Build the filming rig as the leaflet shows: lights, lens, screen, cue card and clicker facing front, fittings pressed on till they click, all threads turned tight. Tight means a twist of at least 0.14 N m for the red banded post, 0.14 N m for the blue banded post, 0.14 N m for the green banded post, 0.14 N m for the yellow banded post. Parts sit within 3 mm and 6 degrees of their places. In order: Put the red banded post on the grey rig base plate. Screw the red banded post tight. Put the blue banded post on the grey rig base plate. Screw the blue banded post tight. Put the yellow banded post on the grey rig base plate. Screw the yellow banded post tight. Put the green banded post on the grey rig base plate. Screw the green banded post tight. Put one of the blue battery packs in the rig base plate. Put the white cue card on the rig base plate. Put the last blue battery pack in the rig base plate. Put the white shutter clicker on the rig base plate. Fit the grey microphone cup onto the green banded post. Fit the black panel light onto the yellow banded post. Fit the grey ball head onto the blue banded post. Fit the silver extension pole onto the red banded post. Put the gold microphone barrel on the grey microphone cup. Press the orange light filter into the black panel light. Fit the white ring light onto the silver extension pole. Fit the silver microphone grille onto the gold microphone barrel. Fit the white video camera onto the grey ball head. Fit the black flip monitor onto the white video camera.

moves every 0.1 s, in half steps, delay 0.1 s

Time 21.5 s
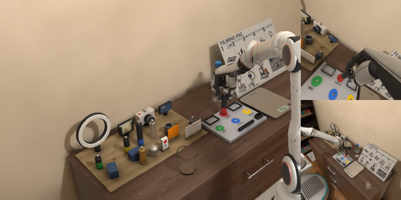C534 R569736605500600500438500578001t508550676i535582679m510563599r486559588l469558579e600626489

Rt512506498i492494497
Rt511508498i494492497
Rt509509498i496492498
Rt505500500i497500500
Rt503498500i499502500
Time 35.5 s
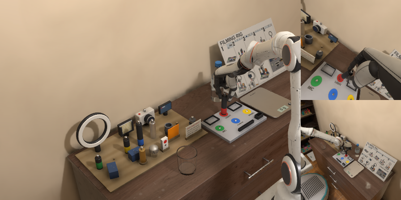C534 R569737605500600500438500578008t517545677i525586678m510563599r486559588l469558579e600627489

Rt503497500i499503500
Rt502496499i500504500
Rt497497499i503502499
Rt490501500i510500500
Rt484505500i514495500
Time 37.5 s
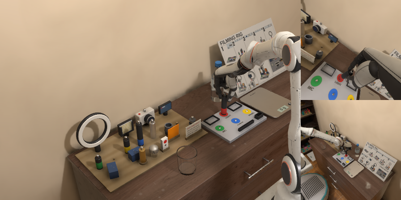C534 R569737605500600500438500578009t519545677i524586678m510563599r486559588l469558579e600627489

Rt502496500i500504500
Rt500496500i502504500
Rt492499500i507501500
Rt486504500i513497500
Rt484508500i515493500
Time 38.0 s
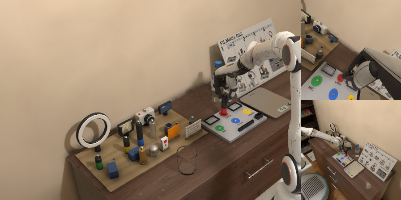C534 R569737605500600500438500578015t519541677i525590678m510563599r486559588l469558579e600626489

Rt489509499i510492499
Rt497508499i502492499
Rt505509499i497491498
Rt508509499i495491498
Rt508506500i496494499
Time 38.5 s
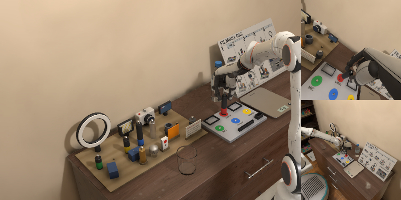C534 R569737605500600500438500578000t505552676i538580678m510563599r486559588l469558579e600626489

Rt508505500i496494499
Rt509504499i495495498
Rt510504498i494495497
Rt511504498i493495497
Rt512506498i493495497
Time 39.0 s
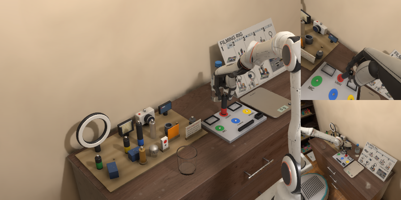C534 R569737605500600500438500578002t508549676i534582679m510563599r486559588l469558579e600626489

Rt512507498i493494497
Rt511508498i494492497
Rt509509498
Rt504499500i498500500
Rt502497500i499503500
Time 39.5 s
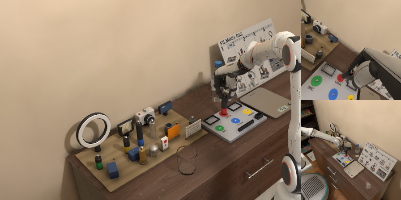C534 R569737605500600500438500578009t520545677i523587678m510563599r486559588l469558579e600627489

Rt501496500i500504500
Rt496498500i505502500
Rt488501500i511499500
Rt484506500i515494500
Rt486508500i513492500
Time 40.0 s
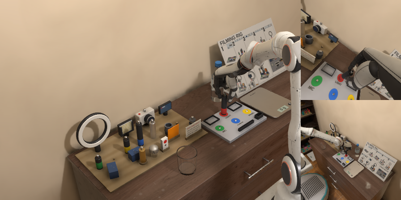C534 R569737605500600500438500578014t516541677i528590678m510563599r486559588l469558579e600626489

Rt494509499i506492499
Rt502509499i498492498
Rt507510499i495491498
Rt508506500i495493499
Rt508505500i496494499
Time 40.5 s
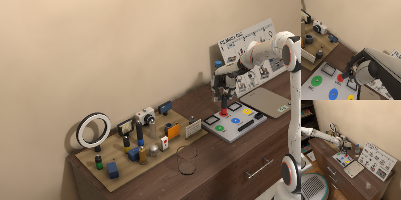C534 R569737605500600500438500578000t505552676i538580678m510563599r486559588l469558579e600626489

Rt509504499i496495498
Rt510504498i495495497
Rt511504498i494495497
Rt512505498i493495497
Rt512506498i493494497
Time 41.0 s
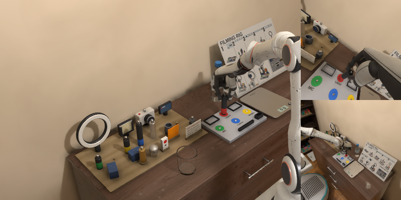C534 R569737605500600500438500578004t510548676i533583678m510563599r486559588l469558579e600627489

Rt512508498i494493497
Rt510509498i495492498
Rt505500500i497500500
Rt502498500i498502500
Rt501496499i499504499
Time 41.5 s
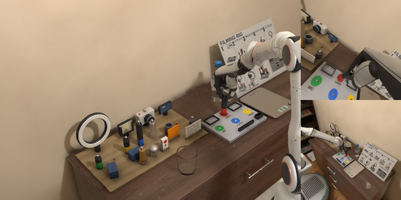C534 R569737605500600500438500578009t521545677i522587679m510563599r486559588l469558579e600627489

Rt498497499i502503499
Rt492500500i509500500
Rt485504500i514496500
Rt484508500i515492500
Rt491509500i509492500
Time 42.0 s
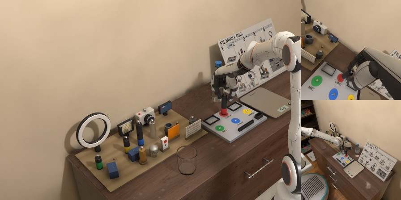C534 R569737605500600500438500578012t513542677i531589678m510563599r486559588l469558579e600626489

Rt499509499i501492499
Rt506509499i496491498
Rt507509499i494491498
Rt508505500i496494499
Rt508505500i496495498
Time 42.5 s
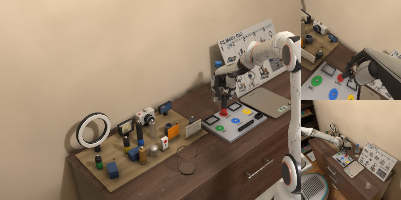C534 R569737605500600500438500578000t505552676i537580678m510563599r486559588l469558579e600626489

Rt510504499i496495497
Rt511504498i494495497
Rt512504498i493495497
Rt512505498i492494497
Rt512507498i493493497
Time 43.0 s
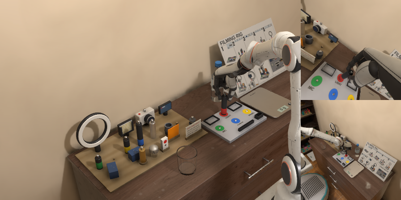C534 R569737605500600500438500578005t511547676i532584678m510563599r486559588l469558579e600627489

Rt511508498i495492498
hold
Rt503499500i498501500
Rt501496500i499504500
R500500498i501504499
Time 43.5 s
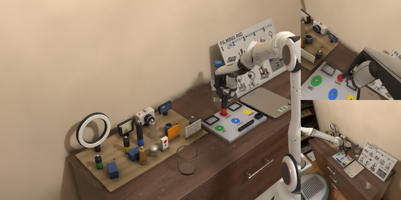C534 R569737605500600500438500578009t521544677i523587679m510563599r486559588l469558579e600627489

Rt494498500i506502500
Rt487503500i512498500
Rt484507499i515493500
Rt488509499i511491499
Rt496508499i504492499
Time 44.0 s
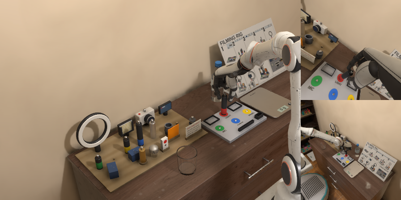C534 R569737605500600500438500578010t509544677i535588678m510563599r486559588l469558579e600627489

Rt503509500i498492499
Rt507509499i495491498
Rt508506500i496493499
Ri496494498
Rt509504500i495495498
